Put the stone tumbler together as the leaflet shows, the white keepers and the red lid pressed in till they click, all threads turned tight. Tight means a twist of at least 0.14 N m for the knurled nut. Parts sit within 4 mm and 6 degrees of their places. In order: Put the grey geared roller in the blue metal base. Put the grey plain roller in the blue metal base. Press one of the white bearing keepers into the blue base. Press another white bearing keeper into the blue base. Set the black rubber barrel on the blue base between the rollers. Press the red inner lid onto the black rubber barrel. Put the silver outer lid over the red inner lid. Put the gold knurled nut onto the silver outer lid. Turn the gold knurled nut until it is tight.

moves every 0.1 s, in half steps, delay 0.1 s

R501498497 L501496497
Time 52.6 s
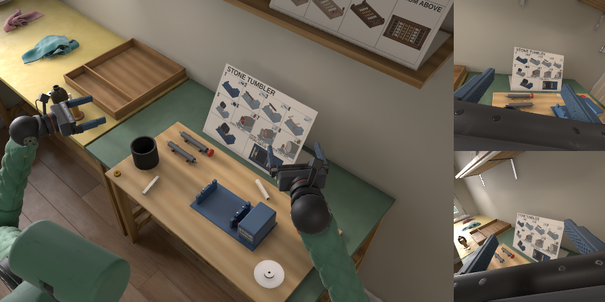C548 R540702437493507599600498507110e588806337 L397725500585507552553498415110e295832449

B498496502
B494484507
B490470513
B486459519
B484452522
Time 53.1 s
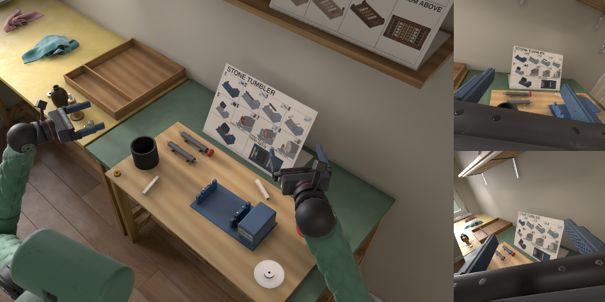C548 R542702432490507599599498510110e592806334 L397725491583507555555498417110e296831440

B483450522
B483452521
R495498502 B485459519
B490472512
B495486505
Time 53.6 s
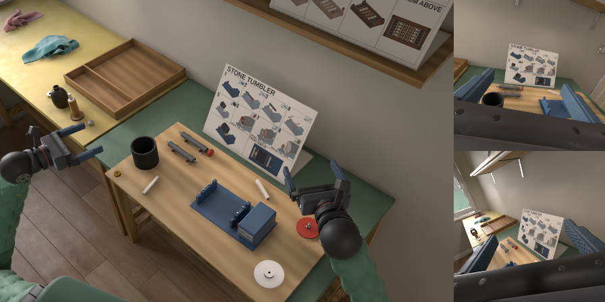C548 R548702420482507598598499518110e606806328 L399725467579507561561499421110e303832408

hold
hold
hold
L501494491
hold
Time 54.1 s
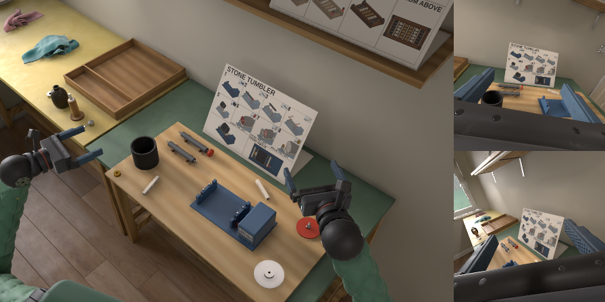C548 R548702420482508598598498518110e608806326 L399726467579507562562498421110e304832404

hold
hold
hold
hold
L509502505498496501500
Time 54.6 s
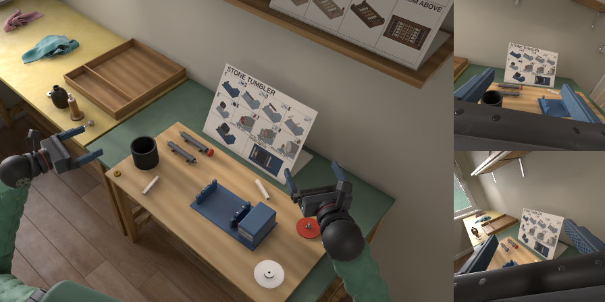C548 R549702419482507598598498518110e608806326 L399725466579507562562498421110e304832404

L517508515496492501500
L528516532494486500500
L539526549491480499500
L551536562487474501500
L557542568486470502465
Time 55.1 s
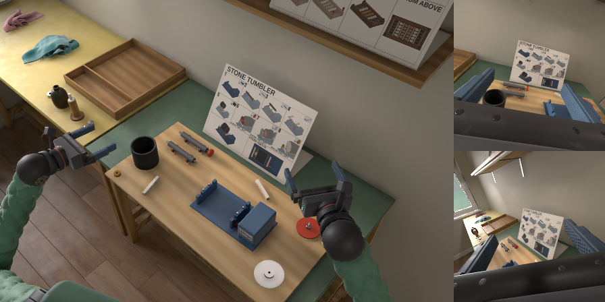C548 R549702419482507598598498518110e608806326 L407731476570511571571493430110e303828407

L558544569486466502500
L558544569486466502500
L557542566486468502500
L552542561486468502500e537454571
L549544558484468502500e554468571
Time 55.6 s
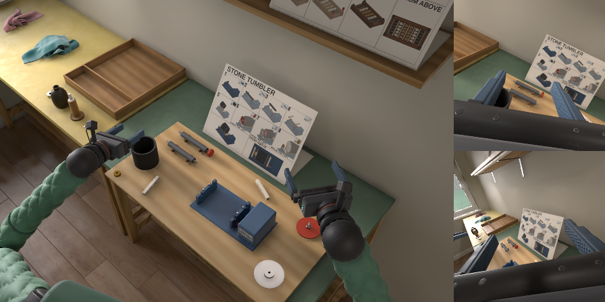C548 R549702419482507598598498518110e608805326 L423744496546523586589486457075e307817423

L549546558484466502500e587500573
L554546558483466500500e607516569
L551542551486468502500e593506560
L546540544486470501500e564472556
L542538539486472501500e531432556
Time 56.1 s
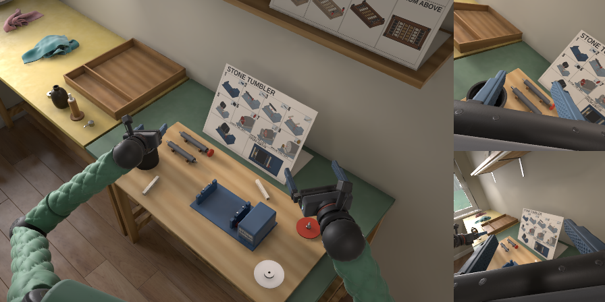C548 R549702420482507598598498518110e608805326 L436757512517537591598483489075e328814441

L538534536487472501500e522418556
L535536533487472501500e533434549
L542544539483468500500e559448552
L549554547481462501500e591460554
L555560547479458502500e611474550
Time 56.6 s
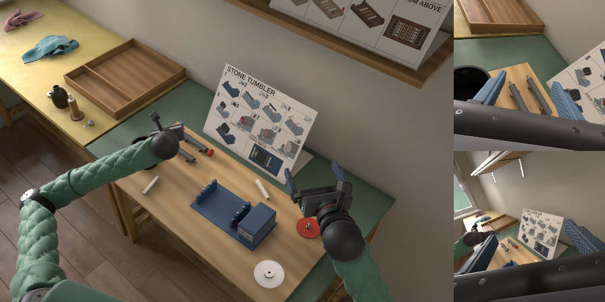C548 R549702419482507598598498518110e608805326 L448769524490550586597484520075e338795456

L558562541477454501500e614470547
L546552529481460501500e590448541
L533536517486472502500e553422535
L522524511489480500500e535410529
L520522512489480500500e536414525
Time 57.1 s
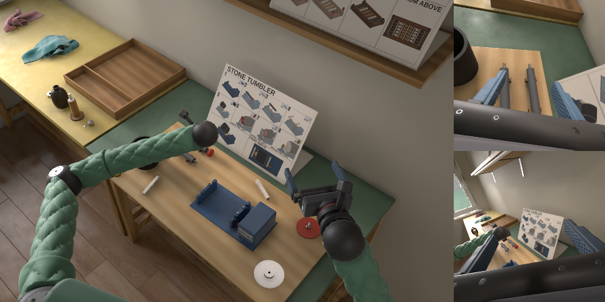C548 R549702419482507598598498518110e608805326 L460785534460563566582493557075e361775470

L522528513489480500500e549428521
L527532513487476499500e561436518
L527532513487474499500e571444517
L518520508491482499500e551464510
L509508501496492500500e532488504
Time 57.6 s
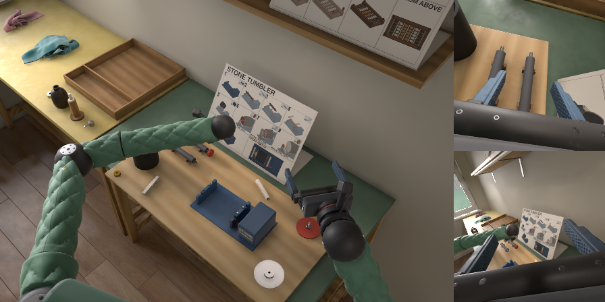C548 R549702419482507598598498518110e608805326 L466793538447568551569499572075e372760474

Le518502501
hold
hold
L502500499
L500500500500500500469
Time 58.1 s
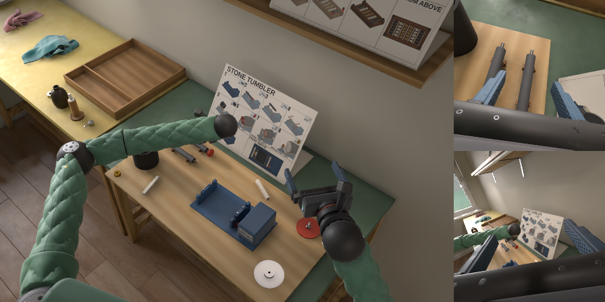C548 R549702419482507598598498518110e608805326 L467794538447569549568500574075e374758474

L496506501e512498502
L491516504e507494501
L487528510499498498500e507492501
L485538510e507490501
L488540507e507484501
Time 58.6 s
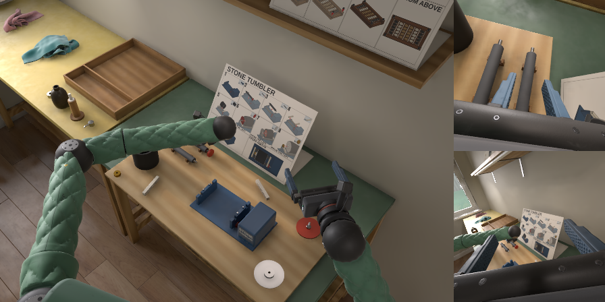C548 R549702419482507598598498518110e608805326 L465800540447570548567500574044e374756474

L493532505e513484501
L496518501e516490502
L499508498e516488502
L499506496e516500502
Le513506501
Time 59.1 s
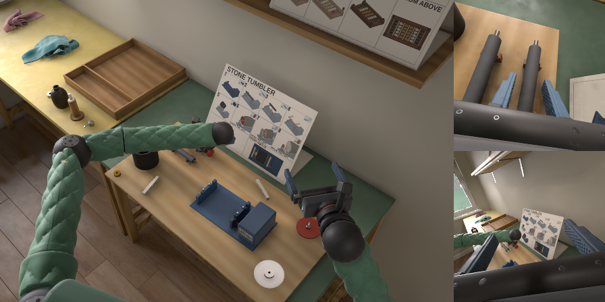C548 R549702419482507598598498518110e608805326 L463807541447570548567500574044e374750474

hold
L499496498500500500460
L499498498500500500460
L501496497500500500460
L499496498500500500466
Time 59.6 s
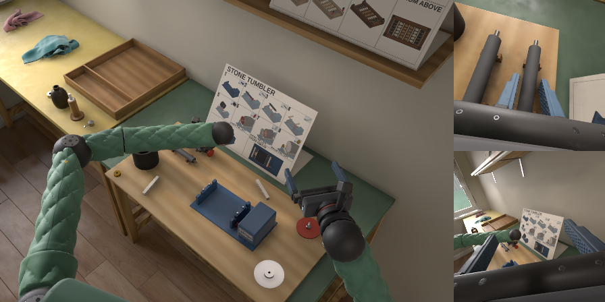C548 R549702419482507598598498518110e608805326 L463807541447570548567500574023e374750474

L499496498
hold
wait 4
L500494496
L500492496
hold
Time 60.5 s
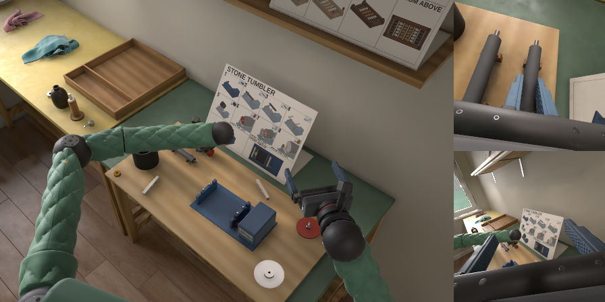C548 R549702419482507598598498518110e608805326 L463807541447570548567500574021e374750474

hold
hold
L499490498
L500480496
Re496508501 L503466490502500499500e512478502
L505452481e515452500
